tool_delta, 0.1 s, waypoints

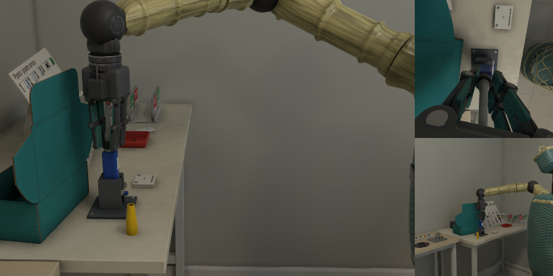R -198 325 1000, -1 100 1, 96 1 -27, 24. Camera 485, 0 31 95, 100 -1 0

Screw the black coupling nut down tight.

R500501500500500531476
